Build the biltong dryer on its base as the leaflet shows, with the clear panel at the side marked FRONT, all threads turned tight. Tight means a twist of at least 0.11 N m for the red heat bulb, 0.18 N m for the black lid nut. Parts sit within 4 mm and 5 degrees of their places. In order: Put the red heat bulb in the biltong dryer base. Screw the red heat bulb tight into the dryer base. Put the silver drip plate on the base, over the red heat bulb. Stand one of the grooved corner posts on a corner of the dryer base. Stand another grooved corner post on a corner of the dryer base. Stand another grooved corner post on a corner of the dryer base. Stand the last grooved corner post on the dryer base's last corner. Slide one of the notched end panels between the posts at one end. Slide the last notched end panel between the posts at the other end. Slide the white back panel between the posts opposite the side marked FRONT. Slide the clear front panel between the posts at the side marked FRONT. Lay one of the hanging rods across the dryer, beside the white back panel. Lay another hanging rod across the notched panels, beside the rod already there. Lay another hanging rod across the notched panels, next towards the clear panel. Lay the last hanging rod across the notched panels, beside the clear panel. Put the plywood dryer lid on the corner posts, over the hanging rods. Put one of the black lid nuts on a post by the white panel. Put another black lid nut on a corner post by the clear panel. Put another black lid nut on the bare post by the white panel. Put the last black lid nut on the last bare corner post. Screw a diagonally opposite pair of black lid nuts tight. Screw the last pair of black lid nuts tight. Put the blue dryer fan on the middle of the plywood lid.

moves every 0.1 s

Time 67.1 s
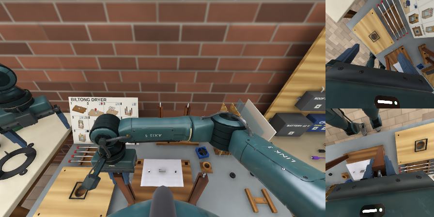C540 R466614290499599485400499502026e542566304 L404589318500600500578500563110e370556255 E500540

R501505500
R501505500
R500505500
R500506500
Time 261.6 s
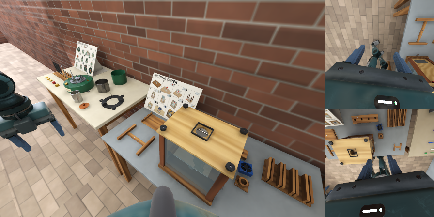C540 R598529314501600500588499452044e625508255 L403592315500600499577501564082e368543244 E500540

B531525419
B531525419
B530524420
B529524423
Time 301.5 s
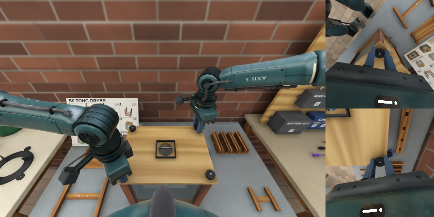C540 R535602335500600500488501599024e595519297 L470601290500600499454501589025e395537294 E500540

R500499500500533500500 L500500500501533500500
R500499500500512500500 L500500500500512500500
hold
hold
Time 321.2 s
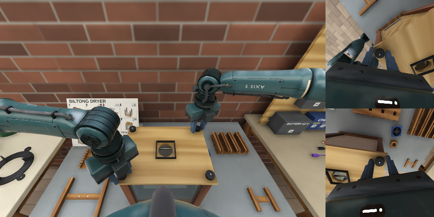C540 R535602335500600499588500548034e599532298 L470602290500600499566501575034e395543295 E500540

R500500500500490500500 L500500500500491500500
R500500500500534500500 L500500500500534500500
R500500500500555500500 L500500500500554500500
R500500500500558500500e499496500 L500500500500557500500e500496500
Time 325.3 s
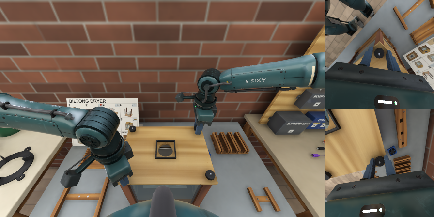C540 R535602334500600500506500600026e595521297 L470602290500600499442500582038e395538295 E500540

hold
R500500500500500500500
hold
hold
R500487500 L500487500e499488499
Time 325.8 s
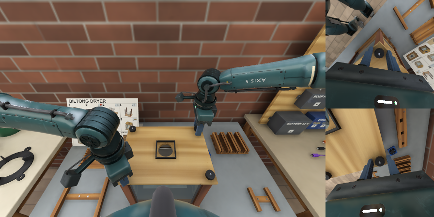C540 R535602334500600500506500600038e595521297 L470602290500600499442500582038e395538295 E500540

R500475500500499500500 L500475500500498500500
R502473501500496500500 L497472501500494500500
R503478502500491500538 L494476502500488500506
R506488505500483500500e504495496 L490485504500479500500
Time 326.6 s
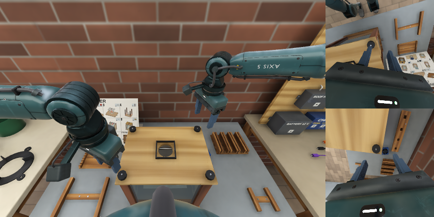C540 R540591339500600500458500591076e599519294 L462590293500600500408500539044e387532287 E500540

R513502509500466500500 L483500506500466500500
R513501510501465500500 L483500506500466500500e486500484
R513501510501466500500 L483501506500466500500e488497484
R513501509500466500500 L484500507500466500500
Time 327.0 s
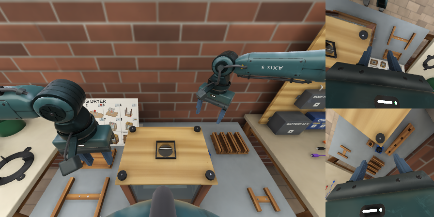C540 R545592342499600500422500563076e602522294 L456590295501600500400501494044e381532280 E500540

R513502509500466499500 L484500506500467500500
R514505509501466499500e503504499 L483500506500466500500
R514510510500467500500e503506499 L483501506500466500500
R514520510500469500500e502513502 L484500506500466500500
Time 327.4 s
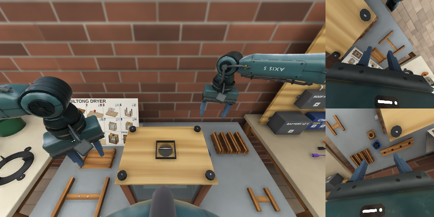C540 R551594346500600500401500516076e603524293 L449590298501600500416501445044e377533273 E500540

R512532509500473500500e501516503 L484500506500466500500
R511545508501480500500 L483500506500466500500
R509553507501486500500 L483501506500466500500
R507557506500493500500 L484501506500467500500
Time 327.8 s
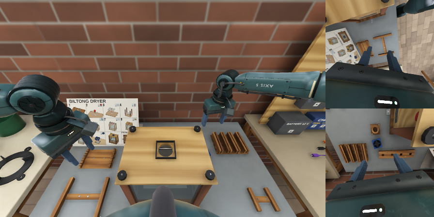C540 R557613350500600499402500478076e603534295 L440590301501600500460501408044e373534267 E500540

R506559505500498500500 L484500506500466500500
R505559504 L483500506500466500500
R504558503501500500500 L483501506500466501500
R504553503 L483501506500466501500
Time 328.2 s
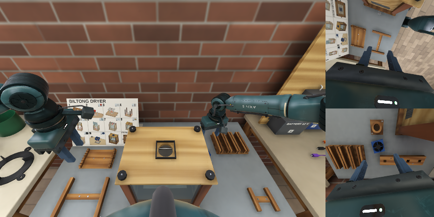C540 R559639352500600499403499476076e598548298 L433590304500600501511501401044e371536261 E500540

R504546503 L484500506500466500500
R503534502 L483500505500466500500e496500489
R502522501 L483500505500466500500e497498490
R501511501 L483500506500466500500
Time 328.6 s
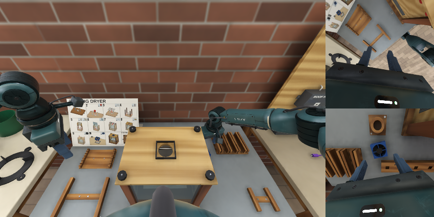C540 R560654352500600499403499476076e593557299 L427591306499600500554501416044e369536257 E500540

R500503500 L484500506500466500500
L484501506500466500500
L483501506500466500500
R500500500 L483500506500466500500
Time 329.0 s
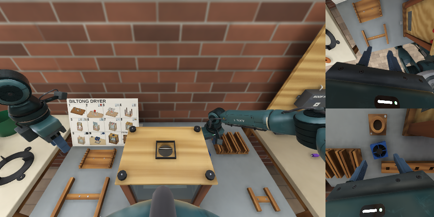C540 R560655353500600500403500476076e593558299 L419591309499600500591501459044e368537254 E500540

L483500506500466500500
L484500506500466500500
L484500506500466500500
L483501506500466500500
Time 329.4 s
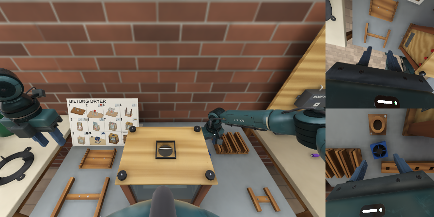C540 R560655353500600500403500476076e593558299 L411591312500600499600501510044e367538251 E500540

L483501505500466500500
L485500505500470500500
L487500505500473500500
L491500504500480500500
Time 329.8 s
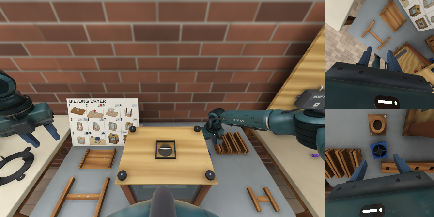C540 R560655353500600500403500476076e593558299 L405591314500600499584501554044e367539249 E500540

L494500502500487500500
L497500501500493500500
L499500500
hold
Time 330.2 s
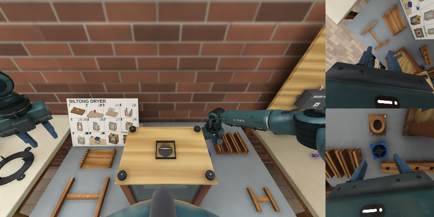C540 R560655353500600500403500476076e593558299 L403591315500600499576501565044e367539249 E500540

hold
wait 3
R500514500
R500530501
R500539501
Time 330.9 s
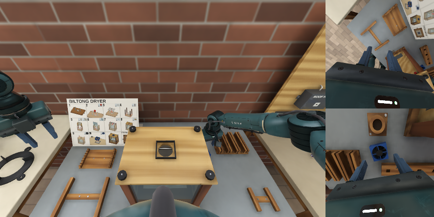C540 R560661353500600499403499476076e590562300 L403591315500600499577501564044e367539249 E500540

R500539501500499500496
R500532500
R500523500
R500512500
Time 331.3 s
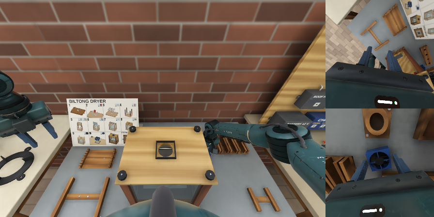C540 R560675353499600499403499475072e582573299 L403591314500600499577501564044e367539249 E500540

hold
hold
R500500501501500499479
hold
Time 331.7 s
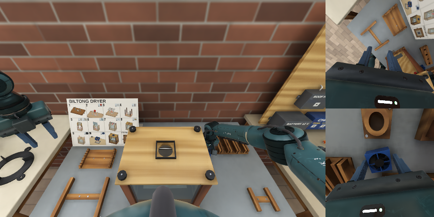C540 R560676353500600500403500475070e582573299 L403591315500600499577501564044e367539249 E500540

R500500500500500500500
hold
hold
hold
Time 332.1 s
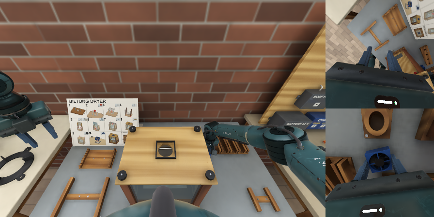C540 R560676353500600500403500475059e582573299 L403591314500600499577501564044e367539249 E500540

R500487500
R500471500
R499456500500501500500e522464505
R497447498
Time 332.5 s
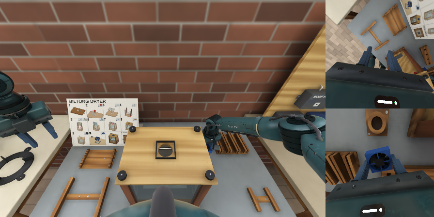C540 R560663353500600500403500476059e588564300 L403591314500600499577501564044e367539249 E500540

R496441498499502500500
R496440497499503500500
R496440496499503500500
R495441496499503500500
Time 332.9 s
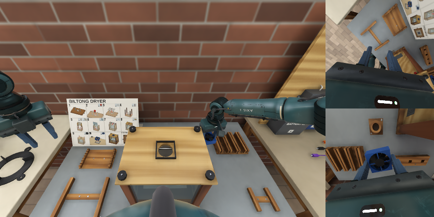C540 R559640352500600500402500479059e598548299 L403591314500600499577501564044e367539249 E500540

R495440497499503500500
R495440497500503500500
R495441496500503500500e507468493
R493442495499503500500 Le501498499
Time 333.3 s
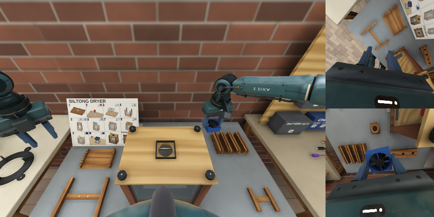C540 R556610350501600500401501484059e602534296 L403591314500600499577501564044e367539249 E500540

R488445492499503500500
R480452487499504500500
R470468478499504500500
R460481472500503500500
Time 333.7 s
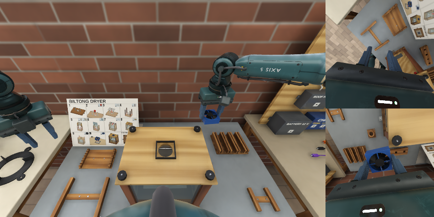C540 R546593343501600500401501490059e602524294 L403591314500600499577501564044e367538249 E500540

R454492468500503500500
R452497466500503500500
R452500466499503501500
R451500465499503501500
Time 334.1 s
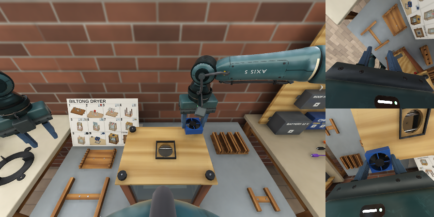C540 R525592328500600500400500495059e594520298 L403591314500600499577501564044e367538249 E500540

R451500465500503500500
R453500467500502500500e466490511
R461500472500502501500
R469501478500502501500
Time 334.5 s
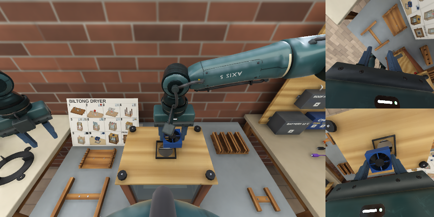C540 R507591315500600500400500498059e580517303 L403591314500600499577501564044e367538249 E500540

R481506486
R490510493499501500500
R497507498
R499502500500500500500
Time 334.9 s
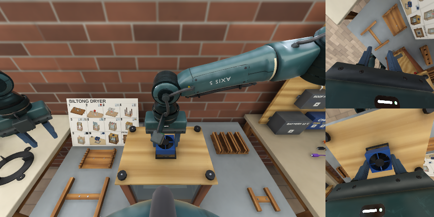C540 R502594312500600499400500499059e574518305 L403591314500600499577501564044e367538249 E500540

hold
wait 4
R501501500
R501503501
R501505501
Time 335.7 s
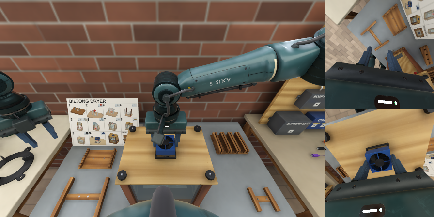C540 R502595312500600500400500499059e574518305 L403591314500600499577501564044e367538249 E500540

R500505501
R500505500
R501505500
R501505500
